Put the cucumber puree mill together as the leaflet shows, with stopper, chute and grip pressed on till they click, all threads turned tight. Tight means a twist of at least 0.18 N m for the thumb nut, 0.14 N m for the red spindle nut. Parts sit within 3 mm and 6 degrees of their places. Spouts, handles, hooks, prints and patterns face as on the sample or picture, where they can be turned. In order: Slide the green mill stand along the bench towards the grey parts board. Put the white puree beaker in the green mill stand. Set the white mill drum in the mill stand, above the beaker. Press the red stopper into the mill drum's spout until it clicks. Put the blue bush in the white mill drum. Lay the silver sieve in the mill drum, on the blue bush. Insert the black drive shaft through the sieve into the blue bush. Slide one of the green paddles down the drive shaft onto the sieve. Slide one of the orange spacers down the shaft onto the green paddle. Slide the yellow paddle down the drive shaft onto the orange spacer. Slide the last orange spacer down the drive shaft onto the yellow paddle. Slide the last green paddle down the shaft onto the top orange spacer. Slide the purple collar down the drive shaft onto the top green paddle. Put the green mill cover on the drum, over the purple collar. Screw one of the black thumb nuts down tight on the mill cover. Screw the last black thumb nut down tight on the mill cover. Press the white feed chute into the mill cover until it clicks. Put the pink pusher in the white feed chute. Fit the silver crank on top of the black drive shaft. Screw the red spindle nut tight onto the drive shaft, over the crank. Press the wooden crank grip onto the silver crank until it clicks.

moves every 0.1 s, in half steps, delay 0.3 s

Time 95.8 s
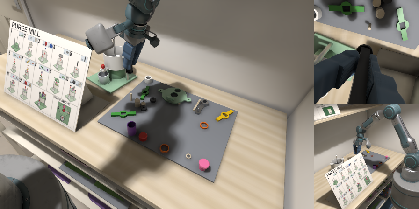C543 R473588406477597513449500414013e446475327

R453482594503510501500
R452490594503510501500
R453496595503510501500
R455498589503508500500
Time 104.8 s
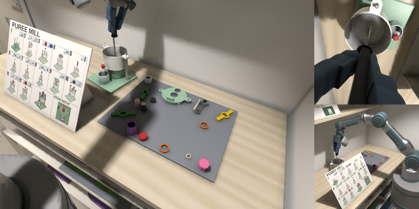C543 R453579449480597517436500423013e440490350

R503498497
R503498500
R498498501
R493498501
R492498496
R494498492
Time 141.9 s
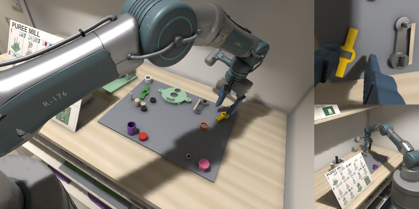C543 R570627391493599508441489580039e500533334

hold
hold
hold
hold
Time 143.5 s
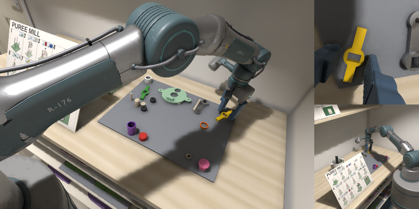C543 R571632390494600508442490581039e500536334

R497506498
hold
hold
R494504499500500500495
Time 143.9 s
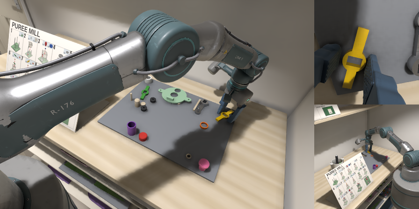C543 R571635390495600508442490581039e501537335

hold
R494504499502500501500
hold
hold
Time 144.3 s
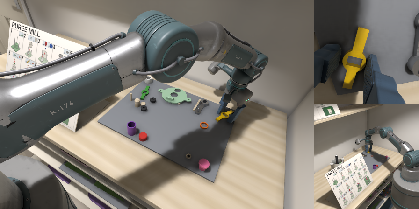C543 R571635390495600507442491581035e500537335

R494504499500500500495
hold
hold
hold
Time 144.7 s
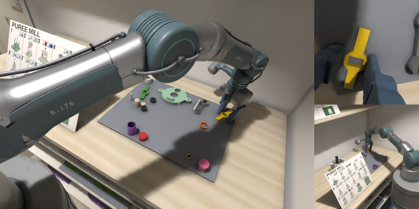C543 R571635390495600508442490581032e501537335

R494492499
R494480499
R490462501
R480450507
R458442520500498500500
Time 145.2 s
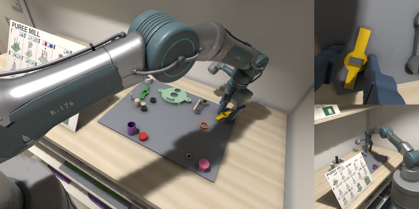C543 R571634390494600508442490581032e500536334

R436442530500496500500
R422438537500494500500
R418436539500494500500
R419436539
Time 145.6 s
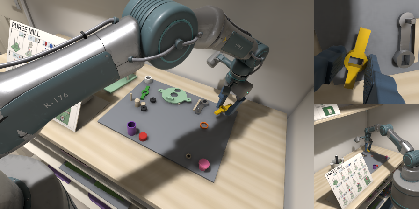C543 R566624393494600508442490581032e495524336

R419436538499496502500
R417436540499494502500
R418436542500494500500
R417436540500494500500
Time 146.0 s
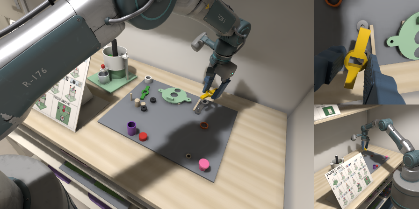C543 R549612402495600508439491579032e484510338

R417436539
R417440541500496503500
R414446544500494503500
R411452544500494500500
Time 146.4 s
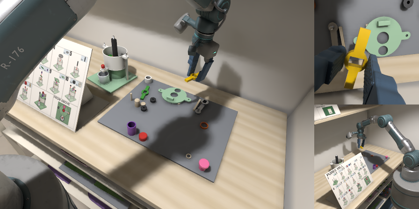C543 R532598411495600507436491576032e473500340

R408458544500494500500
R406464547502494501500
R406472548502494501500
R404478546500494500500
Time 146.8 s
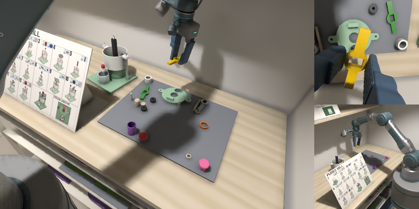C543 R514588420494600507433491574032e462494342

R404484545499494502500
R403488547500494503500
R404494550502494501500
R404496549502494501500
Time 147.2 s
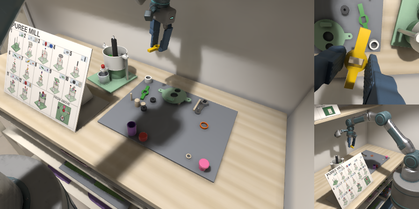C543 R494583431494600506430491571032e453492346

R404498548501494501500
R403498547500494500500
R405498546500494500500
R417496540501494501500
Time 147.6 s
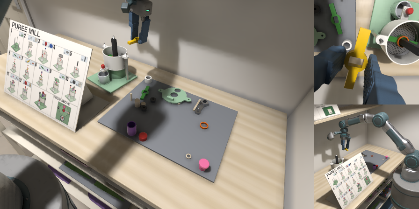C543 R473582442493600506427491567032e444493351

R434498530
R459504518501498501500
R480510508
R494508500
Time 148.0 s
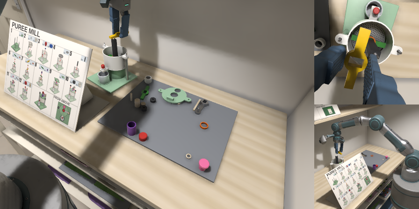C543 R454582451493600506424491564032e436497357

R500500497
hold
hold
hold
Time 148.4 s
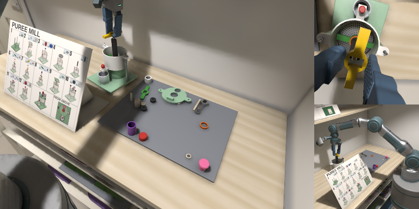C543 R450584453493600506424491564032e435498358

hold
R501496496
R504496493
hold
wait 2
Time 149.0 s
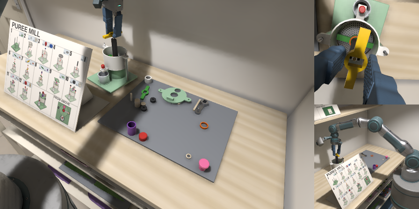C543 R450584453493600506424491564032e435498358

R501498499
R501502499
R503506497
R501508496
R500508497
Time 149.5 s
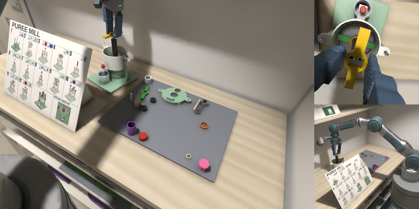C543 R451584453493600506424490564032e436498358

R500508497
R500508497
R501508496
R501508496
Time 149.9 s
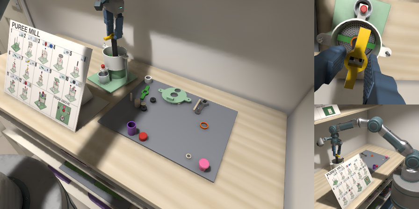C543 R451586453493600506424490564032e436499358

R501506496
R500508497
hold
hold
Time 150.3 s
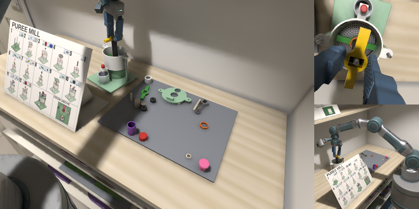C543 R451588453493600506424491564032e436499359

hold
hold
hold
R500502494501498501500
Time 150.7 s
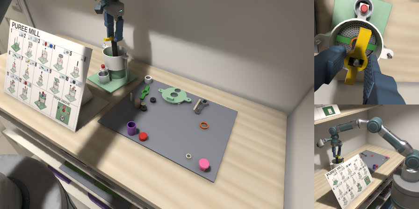C543 R451589453493600506424491564032e436500359

R500500494501496501500
R501498496500496500500
hold
R499496499
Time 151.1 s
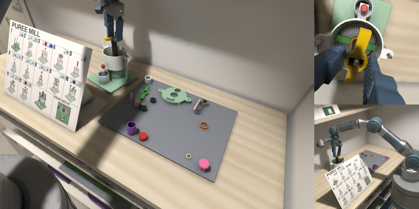C543 R451589453492600506423490563032e436500359

R499496499503504500500
R497496497500506500500
R497496494500506500500
R499498493500504500500
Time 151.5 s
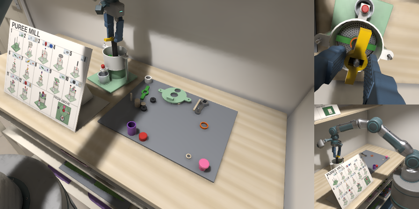C543 R451589453493600506422491562032e436500359

R501496493500504500500
R503496491500502500500
R504496493500498500500
R501496496500496500500
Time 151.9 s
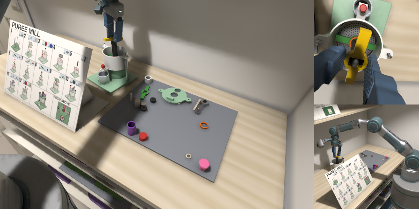C543 R451589453493600507425491565032e436499358

R503498497499496501500
R500498497
R499500496
R499500496
